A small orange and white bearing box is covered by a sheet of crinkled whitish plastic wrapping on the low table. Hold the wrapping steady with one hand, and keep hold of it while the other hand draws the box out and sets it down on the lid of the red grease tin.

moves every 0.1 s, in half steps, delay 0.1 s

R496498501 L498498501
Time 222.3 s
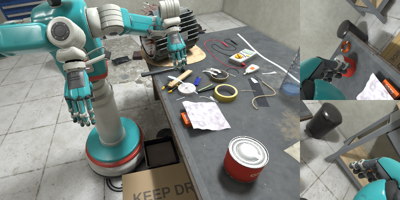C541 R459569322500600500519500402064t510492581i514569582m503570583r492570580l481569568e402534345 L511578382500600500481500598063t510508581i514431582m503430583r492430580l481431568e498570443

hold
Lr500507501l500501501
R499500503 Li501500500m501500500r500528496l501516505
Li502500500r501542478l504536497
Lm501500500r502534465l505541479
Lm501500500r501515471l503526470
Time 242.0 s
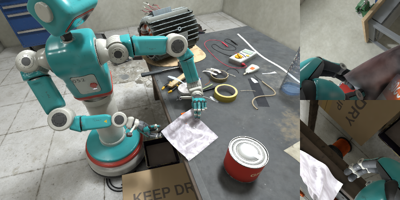C541 R498637358597479489521598498032t510510582i515552583m504551582r494526544l486526540e409613362 L531627365494557418504582557005t510477582i516462583m504461583r493473544l486474539e515577415

R518498497t500504500i500495500m500495500
Rt500504500i500496500m500495500
Rt500504500i500496500m500495500
R497496503t500504500i500496500m500495500
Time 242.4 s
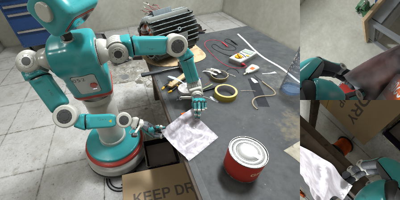C541 R500637358597479489521598498020t510515582i515546583m504544583r494526544l486526540e412612362 L531627365494557418504582557005t510477582i516462583m504461583r493473544l486474539e515577415

Rt500504500i500496500m500495500
R498494501t500504500i500496500m500495500
R498494501t500504500i500496500m500496500
R498494501t500504500i500496500
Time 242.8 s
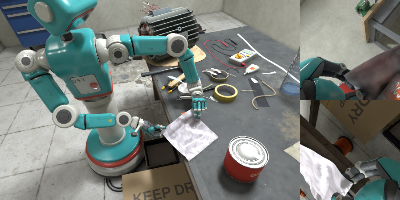C541 R500637358597479489521598498012t510519582i515542583m504539583r494526544l486526540e412612362 L531627365494557418504582557005t510477582i516462583m504461583r493473544l486474539e515577415

R498492501t499504500i500496500
R498492501i500499500
Rt500506498i500497499m500497499r500500499l500500499
R496496501t500502500i500499500m500499500l501500500
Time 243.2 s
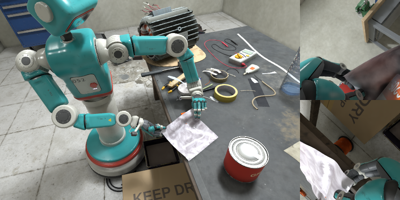C541 R500636358597479489521598498005t510523582i515538582m504537582r494526544l486526539e412611361 L531627365494557418504582557005t510477582i516462583m504461583r493473544l486474539e515577415

Rt501504498i500498499m500498499
Rt501508497i499496499m500497498r500500498l500500499
Rt501512495i499494498m499494497l500500498
R499498503r500500498
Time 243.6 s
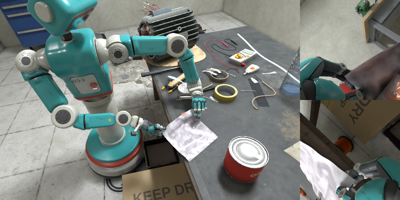C541 R500635358597479489521598498000t510527581i515536582m504536582r494526542l486526538e412611361 L531627365494557418504582557005t510477582i516462583m504461583r493473544l486474539e515577415

Rr500500498l501500498
Rt501509496m500496498
R498498501t501506498i500497499m501497499r500500498l500500498
Rt501504498i500498499m501498499
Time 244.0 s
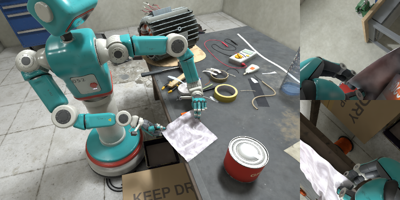C541 R500635358597479489521598498000t511527581i515536582m504535582r494526540l486526536e412611361 L531627365494557418504582557005t510477582i516462583m504461583r493473544l486474539e515577415

Rt500503499i500499499m500499499
Rt500502500i500499500m500499500r500501499l500501499
Rl500501500
Rt500501500i500499500r500501500
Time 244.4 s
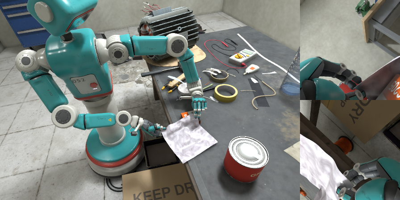C541 R500635358597479489521598498000t511527581i516536582m504535582r494527539l486527535e412611361 L531627365494557418504582557005t510477582i516462583m504461583r493473544l486474539e515577415

Rr500500501l500500501
hold
Rr500500501l500499501
R496496501
Rr500500501
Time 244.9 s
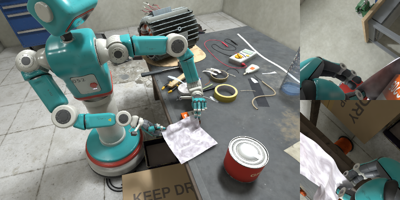C541 R500635358597479489521598498000t511527581i516536582m504535582r494527540l486527536e412611361 L531627365494557418504582557005t510477582i516462583m504461583r493473544l486474539e515577415

hold
R497498503
hold
Rl500500501
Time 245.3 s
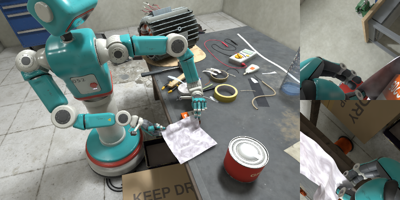C541 R500635358597479489521598498000t511527581i516536582m504535582r494527541l486526537e412611361 L531627365494557418504582557005t510477582i516462583m504461583r493473544l486474539e515577415

Lt500501500i500499500m500499500
L497496503t500513500i500486500m500487500
L497496510t500519500i500481500m500481500
L499494522504496500500
L499492539511490500500
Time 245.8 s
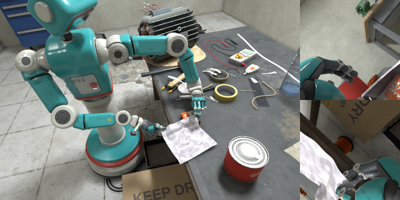C541 R500635358597479489521598498000t511527581i516536582m504535582r494527541l486526537e412611361 L531627368496559419502581559039t510493582i516444583m504443583r493473544l486474539e515576415

L499490549515486501500i500497500
L496492553518484502500t500502500
L491494555520482501500
L483498558522482501500
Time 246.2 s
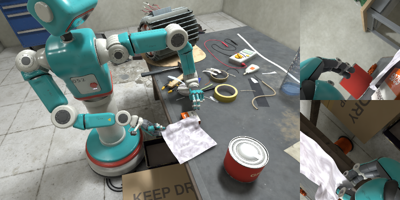C541 R500635358597479489521598498000t511527581i516536582m504535582r494527541l486526537e412611361 L531626378503568427495573568044t510496582i516442583m504442583r493473544l486474539e515568415

L479500559522482501500
L477500560522480501500
L483500545520506484500
L491500521516548458500
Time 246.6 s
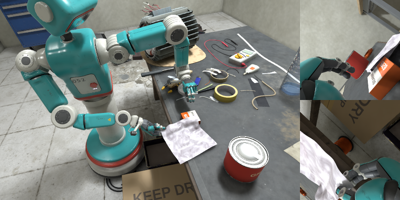C541 R500635358597479489521598498000t511527581i516536582m504535582r494527541l486526537e412611361 L527627389512578439498562579044t510496582i516442583m504442583r493473544l486474539e514562415

L496500506514576439500
L498498501512584436500
R498498501 L498498501512586436500
L499498503514586435500
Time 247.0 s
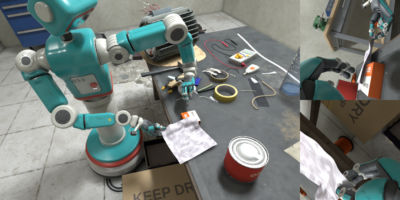C541 R500635358597479489521598498000t511527581i516536582m504535582r494527541l486526537e412611361 L527627390511579439561543567044t510496582i516442583m504442583r493473544l486474539e514561413

L499498503513586433500
L498498501512584436500
L498498501510564452500
L498498501504530477500
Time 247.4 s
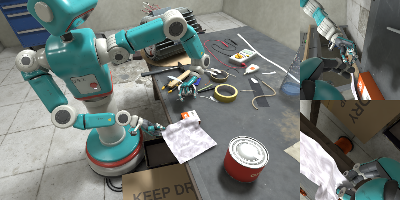C541 R500635358597479489521598498000t511527581i516536582m504535582r494527541l486526537e412611361 L527627390511579440598501520044t510496582i516442583m504442583r493473544l486474539e513556410

hold
L496498501500500500500
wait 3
Lt500504500i500494499m500498500r500500501
Lt500514498i499484496m500489498r499499511l501502505
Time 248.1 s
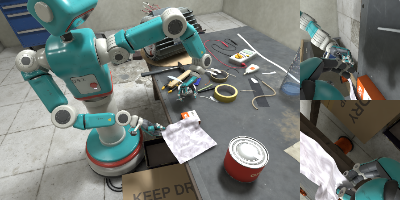C541 R500635358597479489521598498000t511527581i516536582m504535582r494527541l486526537e412611361 L527627390511579440598500519046t510497582i516441583m504442583r493473544l486474539e513555410

Lt499522493i499476491m499480495r497481529l499495521
Lt499523489i498477488m498475490r496453529l496470529
Lr499446515l492446513
Lt501508494m499489493r500457497l493450496
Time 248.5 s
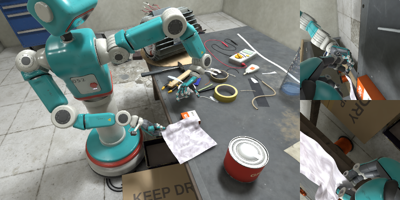C541 R500635358597479489521598498000t511527581i516536582m504535582r494527541l486526537e412611361 L527627390511579440598500519063t509520574i514415572m503417575r490434577l482448570e513555410

Lt501504496m500495496r502479492l497471488
Lr501491494l501490492
L497502497t500498502i500507506m500505504r500504503l503502503
L492518479t500491507i500511508m500511508r500505504l503504504
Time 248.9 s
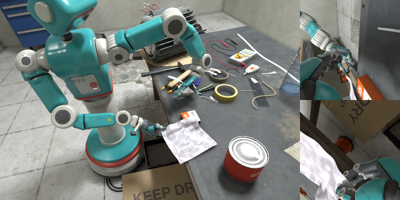C541 R500635358597479489521598498000t511527581i516536582m504535582r494527541l486526537e412611361 L527627389511579440598500519063t510524571i514414571m503413572r492414570l480419558e513555410

L487534460t500493506i500501501m500501501l501502502
L486536452t500490505i500504501m500502500r500504503l501502502
L489528453t500501499i500503502m500504502r500504503l500502502
L497518458t500501499m500505503
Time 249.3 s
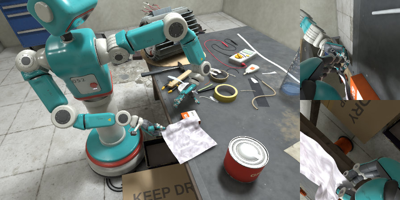C541 R500635358597479489521598498000t511527581i516536582m504535582r494527541l486526537e412611361 L525633381511579440598501519063t510515577i514420575m503418575r492420574l481423561e515560410

L502510461t500501500m500504503
L505506462t500497502m500499500
L505504466t500491504i500506502m500503501
L501502480t499500500i500501500m500501501
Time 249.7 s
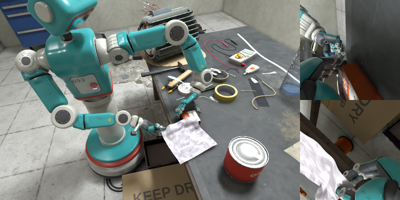C541 R500635358597479489521598498000t511527581i516536582m504535582r494527541l486526537e412611361 L526636373511579440598500519063t510515578i514423578m503422578r492422576l481425563e515565409

Lt500497501i500503501m500502501r500504502l500503502
Lt500503498i500497499m500499500r500501500l501500500
Ll500500499
L499496503t500503499r500498499l500499499
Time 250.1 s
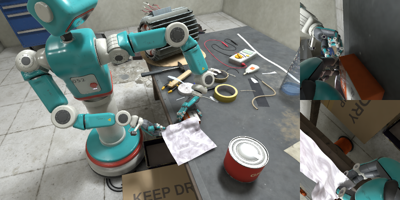C541 R500635358597479489521598498000t511527581i516536582m504535582r494527541l486526537e412611361 L526636371511579440598500519063t510513578i514424578m503423579r492424577l482425563e515565409

hold
Lt497501500i501504502m500506503
Lt497496502i501510503m500510502
Lt499490504i501510503m500510502
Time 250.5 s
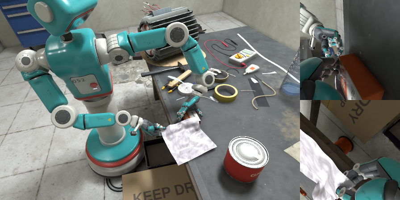C541 R500635358597479489521598498000t511527581i516536582m504535582r494527541l486526537e412611361 L526636371511579440598500519063t508515578i514426579m503426580r492423576l481425563e515565409

Li500510502m500510501
Lt502487504i500510502m500508502
Lt502490502i500511501m500508501
Lt501489502i500511501m499508501
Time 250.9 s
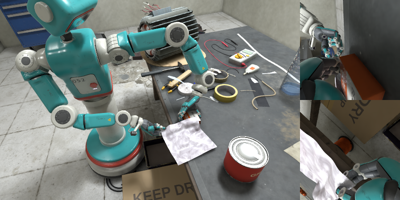C541 R500635358597479489521598498000t511527581i516536582m504535582r494527541l486526537e412611361 L526636371511579440598500519060t508506581i514436582m503436582r492423576l481425563e515565409

Lt502486502m499509501
Lt503481501i500511500m500508500
Lt504476501
Lt503477501
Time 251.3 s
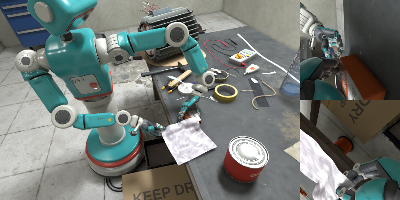C541 R500635358597479489521598498000t511527581i516536582m504535582r494527541l486526537e412611361 L526636371511579440598500519056t510504582i514437582m502438583r492423576l481425563e515565409

Lt502479501i500512501
hold
hold
L492498520
L486494548
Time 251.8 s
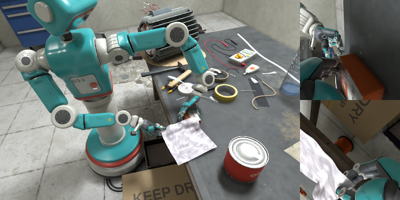C541 R500635358597479489521598498000t511527581i516536582m504535582r494527541l486526537e412611361 L526636371511579440598500519057t510502582i515436582m502436583r492423576l481425563e515565409

L484486570
L483480575500498500500
L491456550500490500500
L500424513500478500500
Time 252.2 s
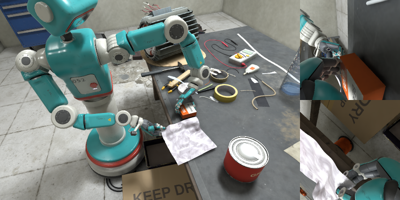C541 R500635358597479489521598498000t511527581i516536582m504535582r494527541l486526537e412611361 L524633384512579440598501520057t511503582i515436582m503436583r492423576l481425563e514557410

L508402482500470500500
L515398465500466500500
L520410450500464500500e464438477
L527428434497462499500e471456473
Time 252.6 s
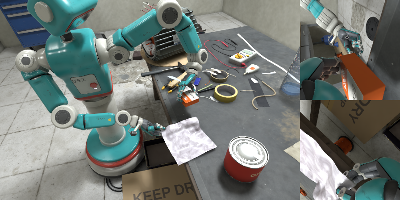C541 R500635358597479489521598498000t511527581i516536582m504535582r494527541l486526537e412611361 L527612379527579445590500544057t512503582i515436582m503436583r492423576l481425563e506541407

L534452419497462499500
L539474409500462500500
L540490402500464500500
L541498399500464500500
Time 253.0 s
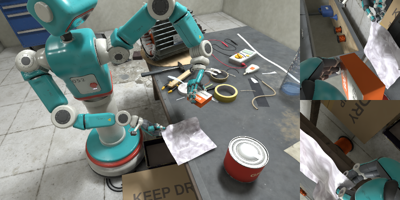C541 R500635358597479489521598498000t511527581i516536582m504535582r494527541l486526537e412611361 L534606363539579453576500564057t512503582i515436582m503436583r492423576l481425563e504538401

L543500398499464498500
L544500400497464499500
L544500400497464499500
L544500400499464498500e506552430
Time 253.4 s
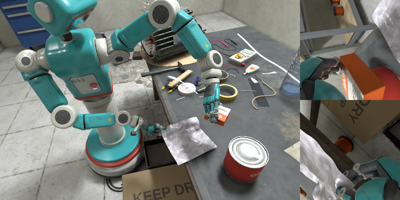C541 R500635358597479489521598498000t511527581i516536582m504535582r494527541l486526537e412611361 L544606342550579465558500582057t512503582i515436582m503436583r492423576l481425563e506545390

L545500402499466498500e499564423
L544498407499466498500e491578418
L531500424498472501500e487580430
L513500461
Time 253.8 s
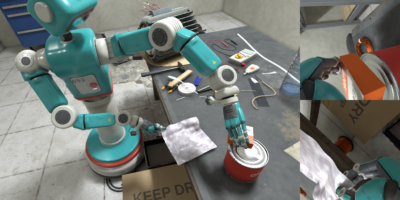C541 R500635358597479489521598498000t511527581i516536582m504535582r494527541l486526537e412611361 L554607320557579479534500594057t512502582i515436582m503436583r492423576l481425563e504558375

L502498493499496498500
hold
hold
hold
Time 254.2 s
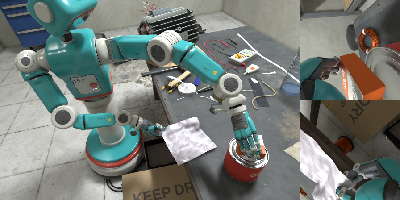C541 R500635358597479489521598498000t511527581i516536582m504535582r494527541l486526537e412611361 L555607318558579480533500595057t512502582i515436582m503436583r492423576l481425563e504559374

hold
L496496506
L495496508
hold
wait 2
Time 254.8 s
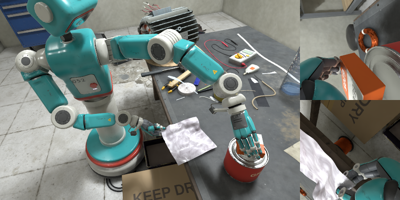C541 R500635358597479489521598498000t511527581i516536582m504535582r494527541l486526537e412611361 L555607319558579480533500595057t512502582i515436582m503436583r492423576l481425563e504559374

L496516506
L496534508
L498532507
L498520505
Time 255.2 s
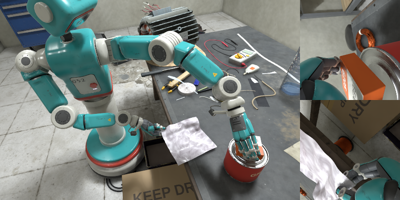C541 R500635358597479489521598498000t511527581i516536582m504535582r494527541l486526537e412611361 L555612319558579480533500595057t512502582i515436582m503436583r492423576l481425563e505562374

L496508506
L495500504
hold
hold
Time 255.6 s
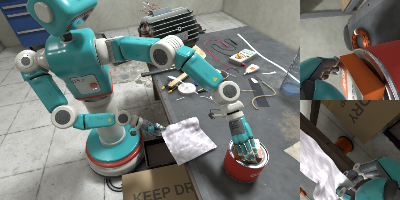C541 R500635358597479489521598498000t511527581i516536582m504535582r494527541l486526537e412611361 L555614319558579480533500595057t511503582i515436582m503436583r492423576l481425563e505563374

L495500504t501485501i500510501m500507500
L493500505t500495501i500503501m500502500
L493498505t500501500i500499500m500499500r500499499l500499499
L493496505t501503500i500497500m500497500r500496498l500497497
L491488505t501504499i500496500m500495500r500494496l499495496
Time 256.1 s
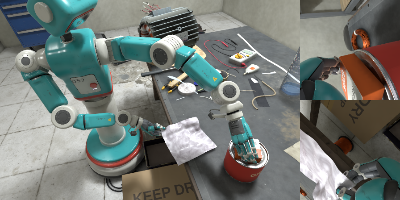C541 R500635358597479489521598498000t511527581i516536582m504535582r494527541l486526537e412611361 L555614320558579480533500595063t510507581i515432581m502434583r492420575l481423561e505563374

L488478509t501510496i500485494m500486495r500491494l498493493
L478462515497500503500t500513493i500486493m500489495r500493494
L467452527494500507500t499507496i499493496r500498498l500499499
L465466549487502516500i499501500m500498499r500504503l501503503
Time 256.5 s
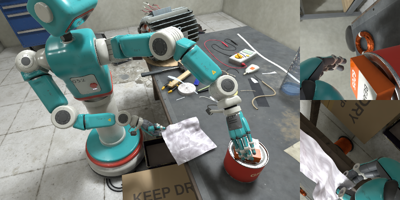C541 R500635358597479489521598498000t511527581i516536582m504535582r494527541l486526537e412611361 L550606323555580477533504594063t510517576i514420576m502422578r492414570l480418556e505554379

L466490568479502525500r500508506l502506506e535482600
L469504576476502528500r500507505l501505505e537506606
L466504575474504529500
L465506573475504531500
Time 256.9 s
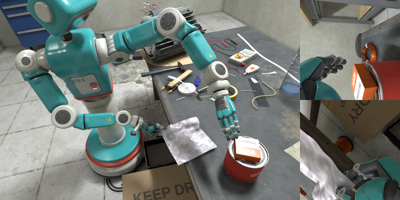C541 R500635358597479489521598498000t511527581i516536582m504535582r494527541l486526537e412611361 L545607336540584464532524592063t510516577i514422577m502422578r492421575l481424562e512552401

L465506571475504531500
L467510572475504531500
L468516574475502531500
L469526576476502528500
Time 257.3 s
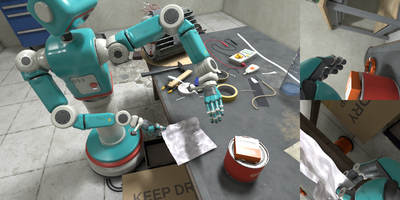C541 R500635358597479489521598498000t511527581i516536582m504535582r494527541l486526537e412611361 L537610350520583448526547584063t510516577i514422577m502422578r492421576l481424562e512554414

L469534576476504528500
L468544574477504530500
L470548573477504530500
L470552573475504531500
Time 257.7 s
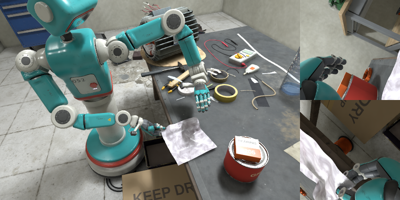C541 R500635358597479489521598498000t511527581i516536582m504535582r494527541l486526537e412611361 L531618365502575434516565574063t510516577i514422577m502422578r492421576l481424562e513560418

L470548569476502528500
L478530544485502518500
hold
L497500503
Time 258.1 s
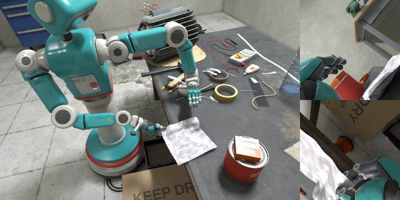C541 R500635358597479489521598498000t511527581i516536582m504535582r494527541l486526537e412611361 L527625375491567426508575566063t510516577i514422577m502422578r492421576l481424562e515568417

hold
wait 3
L501498497
L500498496
L499498498
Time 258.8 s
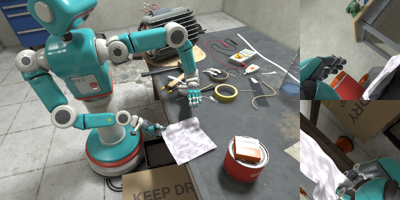C541 R500635358597479489521598498000t511527581i516536582m504535582r494527541l486526537e412611361 L527625374491567426508575566063t510516577i514422577m502422578r492421576l481424562e515569417

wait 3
Lt500498501i501502501m500501500r500504501
Lt500496503i501505503m501503502r500522503l500509506
Lt500494504i502507505m501506504r501546489l503533506
Lt501494503i501506504m502507504r501545473l505548490
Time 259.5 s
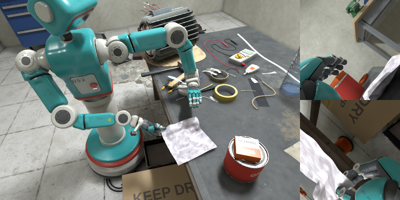C541 R500635358597479489521598498000t511527581i516536582m504535582r494527541l486526537e412611361 L527625374491567426508575566063t510514579i515425579m503424579r492435578l481429566e515569417

Lt500495502r501528467l504538473
Lr500509480l502517472
Lr501501493l500502485
Ll500500495
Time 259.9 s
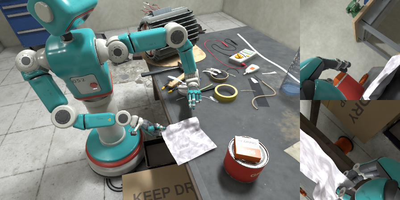C541 R500635358597479489521598498000t511527581i516536582m504535582r494527541l486526537e412611361 L527625374491567426508575566063t510508581i515430582m504430583r493474547l486474543e515569417

L496504495t500492501i500505501m500505500r500500497
L492514484r500500497
L490522472i500506500m500505500
L488524468t500496500i500504500m500505500
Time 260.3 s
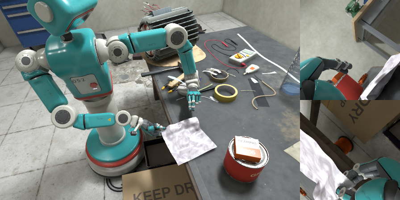C541 R500635358597479489521598498000t511527581i516536582m504535582r494527541l486526537e412611361 L526627372491567426508574566057t510501582i515435583m504434583r493474544l486474540e515571416

L491518469t500495500i500504500m500505500
L492510473i500505500m500505500
L493506477t500495500m500505500
L495504476t500495500i500504500m500505500
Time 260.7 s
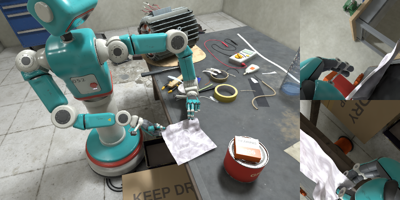C541 R500635358597479489521598498000t511527581i516536582m504535582r494527541l486526537e412611361 L525631365491567426508574566046t510496582i515441583m504440583r493474544l486474540e515575415

L497502480i500505500m500505500
L497500491t500496500i500505500m500505500
L497498499t500496500i500505500m500505500
Lt500496500i500505500m500505500
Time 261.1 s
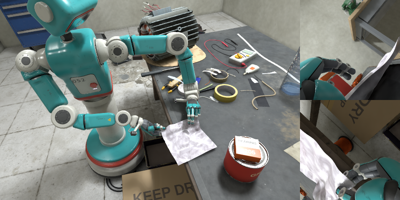C541 R500635358597479489521598498000t511527581i516536582m504535582r494527541l486526537e412611361 L524632362491567426508575566034t510491582i515447583m504447583r493474544l486474540e515576415

L498496501t500496500i500505500m500505500
Lt500496500i500505500m500505500
L498496501t500496500i500505500m500505500
Lt500495500i500505500m500505500
